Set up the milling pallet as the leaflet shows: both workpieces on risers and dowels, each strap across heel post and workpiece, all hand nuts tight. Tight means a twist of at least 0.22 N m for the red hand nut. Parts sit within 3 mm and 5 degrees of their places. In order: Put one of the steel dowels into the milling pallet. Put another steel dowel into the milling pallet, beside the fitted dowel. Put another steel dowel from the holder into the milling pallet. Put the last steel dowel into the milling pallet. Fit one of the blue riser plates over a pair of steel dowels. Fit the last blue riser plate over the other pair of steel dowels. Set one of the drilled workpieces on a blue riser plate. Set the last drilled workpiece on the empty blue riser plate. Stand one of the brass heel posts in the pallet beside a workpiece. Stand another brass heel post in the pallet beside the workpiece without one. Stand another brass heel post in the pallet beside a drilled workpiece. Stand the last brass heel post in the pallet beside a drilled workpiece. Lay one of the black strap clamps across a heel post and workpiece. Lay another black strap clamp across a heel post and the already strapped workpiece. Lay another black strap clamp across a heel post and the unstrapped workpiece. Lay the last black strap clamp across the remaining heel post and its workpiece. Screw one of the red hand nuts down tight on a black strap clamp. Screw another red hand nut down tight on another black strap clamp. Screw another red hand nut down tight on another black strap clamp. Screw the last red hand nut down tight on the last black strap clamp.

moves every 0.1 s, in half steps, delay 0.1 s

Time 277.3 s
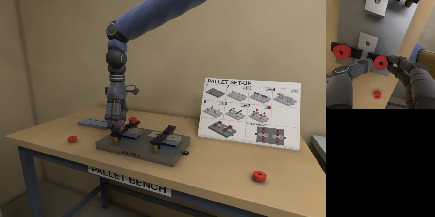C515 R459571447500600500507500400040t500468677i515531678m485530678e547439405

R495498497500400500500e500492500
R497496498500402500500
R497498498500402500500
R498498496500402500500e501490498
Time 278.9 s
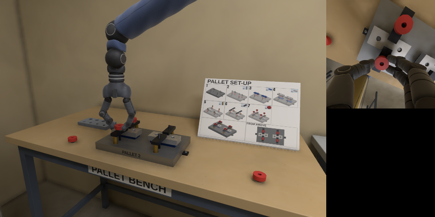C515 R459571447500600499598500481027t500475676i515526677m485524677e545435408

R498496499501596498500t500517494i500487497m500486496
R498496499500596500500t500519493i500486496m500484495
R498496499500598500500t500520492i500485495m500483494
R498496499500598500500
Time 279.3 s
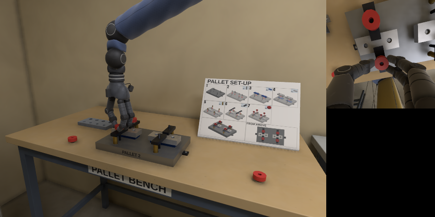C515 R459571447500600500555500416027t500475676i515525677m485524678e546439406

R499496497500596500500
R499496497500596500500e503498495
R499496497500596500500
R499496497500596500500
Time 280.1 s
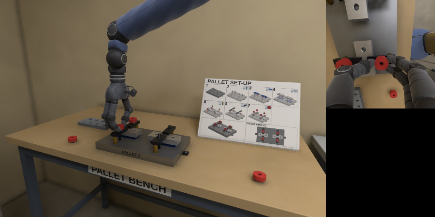C515 R460571448499600501432500427027t500475676i515525677m485523677e548442404

R499496494498596499500
R496496495498596499500
R496496495500596500500
R496496495500596500500e504508493
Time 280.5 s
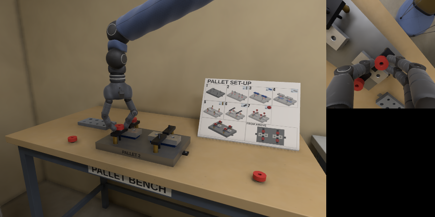C515 R460572447500600500400500497027t500475676i515525677m485524677e548444403

R496496495500596500500
R496496495500586500500
R496496495500566500500e506506492
R495496497500548500500
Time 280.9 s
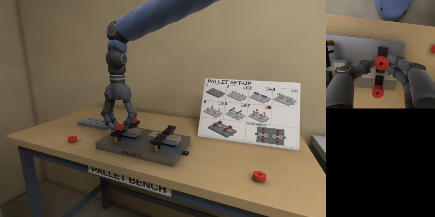C515 R460572447501600500414500551027t500475676i515525677m485524677e548445403

R495496497500542500500
R495494497500540500500
R495496497500542500500
R495496497500536500500e502500497
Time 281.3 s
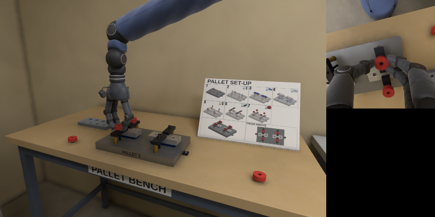C515 R460572447501600500430500571027t500475676i515525677m485524677e548446403

R495496497500526500500
R497498498500488500500
hold
R497496498
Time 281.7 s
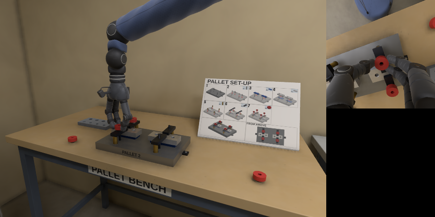C515 R460572447501600500430500571027t500475676i515525677m485524677e548446403

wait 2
R497498498t500510497i500492498m500492498
Rt500501500i500499500m500499500
Rt500499500i500501500m500501500
R497496498t500497500i500503500m500503500
R497486498t500497500i500504500m500504500
R497472498500498500500t500492500i500508500m500509500
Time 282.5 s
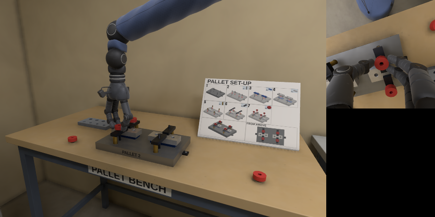C515 R460570447500600500430500572035t500471676i515529678m485528678e548446403

R490452501500488500500t500492500m500509500e497456505
R479442503501474498500m500506500e488440518
R453450510501458498500e476458537
R432472512498444499500e461482556
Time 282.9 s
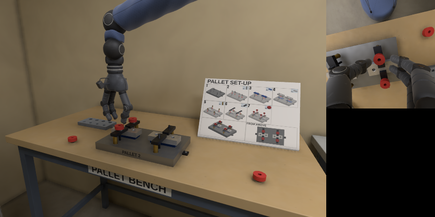C515 R453560448500600501416500554049t500464676i515535678m485535678e546436407

R420492516498430499500e450492568
R417502520498420499500e442496572
R417510517500416500500e440504568
R418512515500416500500e441508564
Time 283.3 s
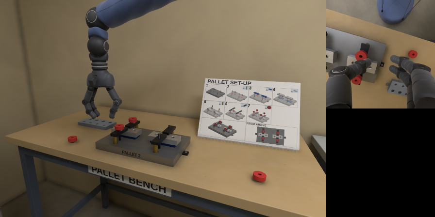C515 R439561452501600500400501506049t500464676i515535678m485535678e532435423

R421516515500416500500e441512559
R420514516500416500500e437508559
R420520516500416500500e436510556
R420524516499416502500e434514552
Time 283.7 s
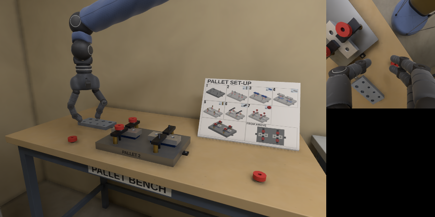C515 R422565456501600500416501446049t500464676i515535678m485535678e517437437

R422530516501416503500e435514548
R430536516502418501500
R445540511502428501500
R460542507502442501500
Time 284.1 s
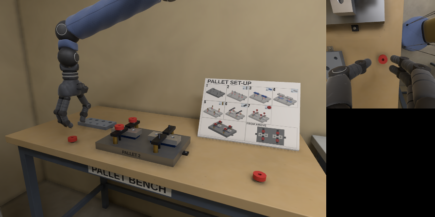C515 R408573460500600500459500409049t500464676i515535678m485535678e503440447

R479532503502460501500e492540504
R489522498502474501500
R497510498502488501500
R497502498500496500500
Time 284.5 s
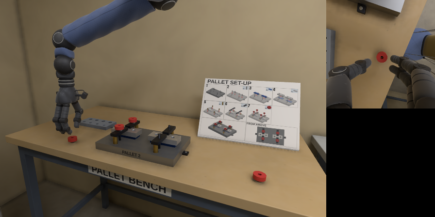C515 R405579460500600500480500402049t500464676i515535678m485535678e500446449

hold
hold
R499514497
R502532497
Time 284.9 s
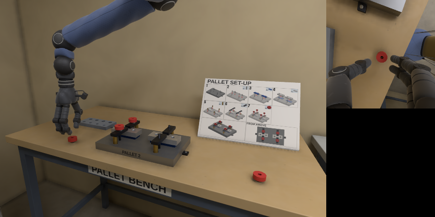C515 R405580460500600500480500402049t500464676i515535678m485535678e500446449

R501544496
R498542496t500503500i500497500m500496500
R497528498t500511500i500489500m500489500
R498514499t500507500i500493500m500493500
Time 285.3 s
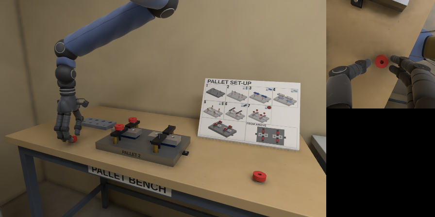C515 R405589460500600500480500402042t500467676i515532678m485531678e499453449

Rt500502500i500498500m500498500
Rt500506499i500496499m500495499
Rt500509497i500493498m500492498
Rt500502500i500498500m500497500
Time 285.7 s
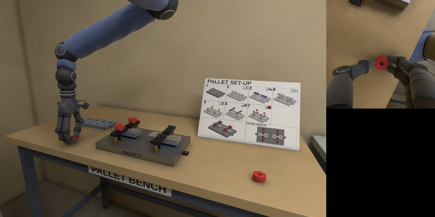C515 R406589460500600500480500402029t500474675i515526677m485526678e500453448

R497498498i500501500m500499500
Rt500503500i500498500m500497500
Rt500508498i500495499m500494498
Rt500509497i500494498
Rt500509497i500493498m500493498
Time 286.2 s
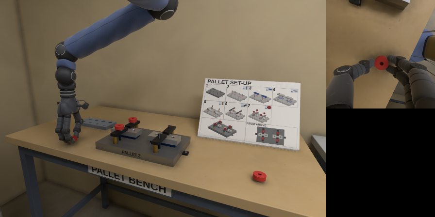C515 R405589460500600500480500402029t500474676i515526677m485525678e500453449

hold
hold
R498490499500492500500i500494499m500493498
R499482497500482500500
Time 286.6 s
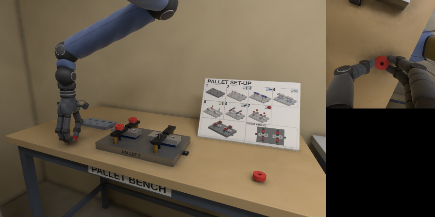C515 R405589460500600500484500401029t500474676i515526677m485525678e500453449

R505464496500470500500e508464498
R513446492500460500500
R535430487500452500500
R555426479500446500500
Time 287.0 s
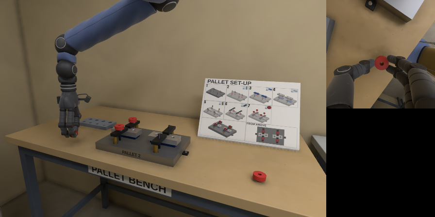C515 R411577458499600500515500401029t500474676i515526678m485525678e504443447

R575434473500444500500
R585444470501444498500e581444439
R590454469499444497500e583450433
R591460467498444499500e584458424
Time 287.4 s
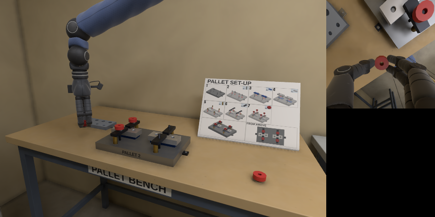C515 R427567453499600501549501413029t500474676i515526678m485525678e520431434

R591466467498444499500
R594472467498442499500
R597476466499442497500
R599478467499444497500e578486401
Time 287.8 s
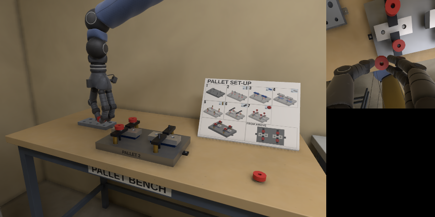C515 R450561445499600500584501445029t500474676i515526678m485525678e538426416

R598478464498444499500e576486392
R597478466500442500500e570488388
R597480466501442498500e564498386
R595482465499444497500e559506386
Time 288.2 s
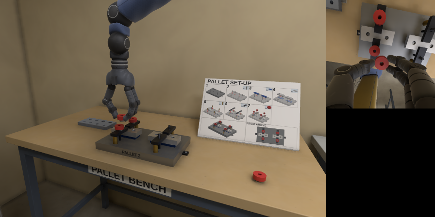C515 R469557439499600501598501479029t500474676i515526678m485525678e553423392

R597486466499444497500e554512382
R596492468499444497500e555520378
R591504467498450499500e547542382
R585514470498460499500e535546396
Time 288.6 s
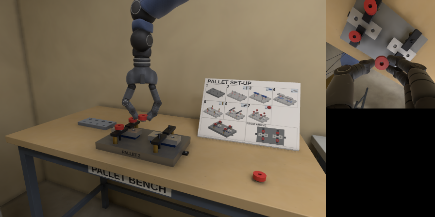C515 R492557431499600500598501522029t500474676i515526678m485525678e564428367

R566528477499472497500
R540534486501482498500
R516530494
R504522498
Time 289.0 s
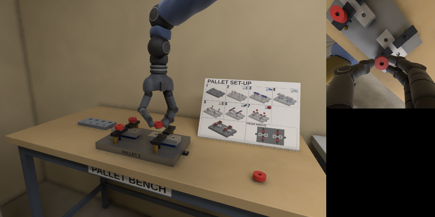C515 R500564428499600500595501533029t500474676i515526678m485525678e567434357

R498508499
hold
R498496496
hold
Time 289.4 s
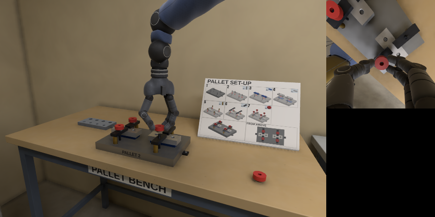C515 R500565428500600500595500532029t500474676i515526678m485525678e567434357

R498498499
R498502499
R497506498
R497508498e502516494
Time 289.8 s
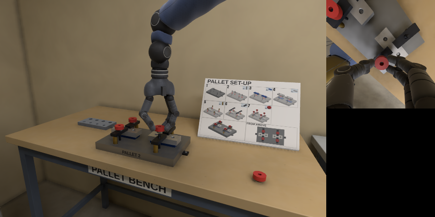C515 R500566428500600500595500532029t500474676i515526678m485525678e567435357

R497508498
R498510496
R498508499
R498508499t500508498i500493498
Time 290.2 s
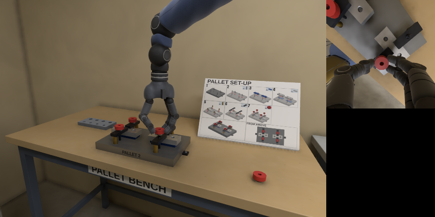C515 R500568428500600500595500532029t500474676i515526678m485525678e567437358

R497508498
R497508498
R497506498
R497496498
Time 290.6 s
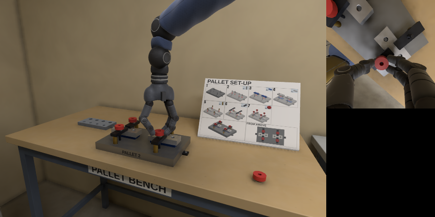C515 R500570428500600500595500532028t500474676i515526677m485525677e567437358

hold
hold
hold
hold
hold
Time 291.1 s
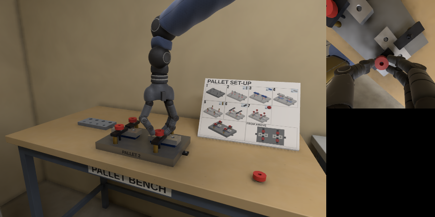C515 R500569428500600500595500532028t500474676i515526677m485525677e567437358

R498498499500538500500t500510497i500492498m500492498
R498498499500578500500t500514495i500488497m500489497
R498498499500596500500t500515495e501504496
R498498499500598500500m500489497
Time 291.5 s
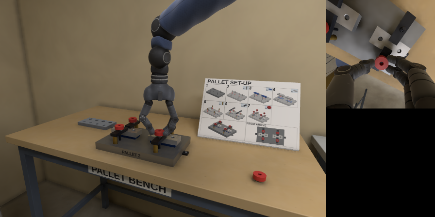C515 R500570428500600500599500488028t500474676i515525677m485524677e567438358

R498498499500598500500
R498498499500598500500e501506496
R498498499500598500500
R498498499500596500500
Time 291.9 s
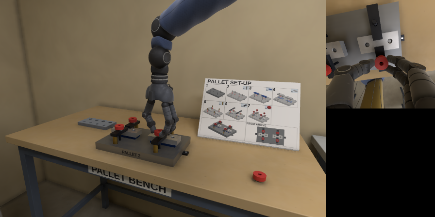C515 R500570429500600500567500426028t500474676i515525677m485524677e567438358

R499498497500596500500e499502494
R499498497500598500500
R499498497500598500500
R499498497500598500500
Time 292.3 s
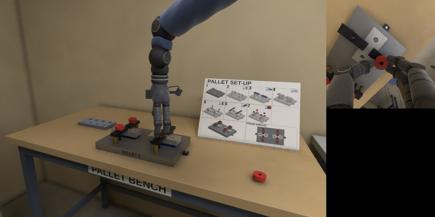C515 R501570429500600500493500400028t500474676i515525677m485524677e567439357

R499498497500596500500
R501498496500596500500e499500497
R499498494500598500500
R499498494500598500500
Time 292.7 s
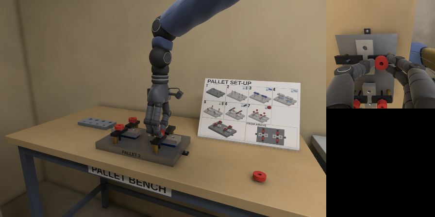C515 R501570429500600500436500423028t500474676i515525677m485524678e567440357

R499498494500598500500e501504496
R499498494500596500500
R499498494500596500500
R497498493499598502500e501502496
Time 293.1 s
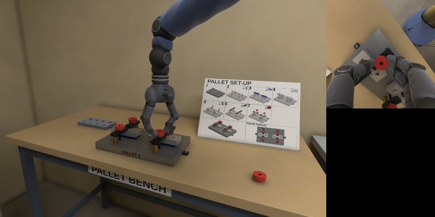C515 R501570428500600500401500484028t500474676i515525677m485524678e568441356

R497498493499598502500
R496498495500598500500
R496498495500598500500
R496498495500596500500e502502497
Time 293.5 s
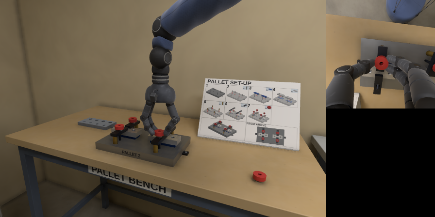C515 R501570428500600500415500553028t500474676i515525677m485524678e568441356

R496498495500596500500
R495498497499598502500
R495498497499598502500
R495498497500596500500e501500498
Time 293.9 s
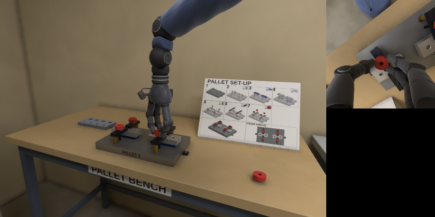C515 R501570428500600500471500596027t500474676i515525678m485524678e568442355

R495498497500596500500
R495498497500598500500
R495498497500596500500t500513496i500490497m500491498
R495498497500568500500t500506498i500496499m500496499e501498498
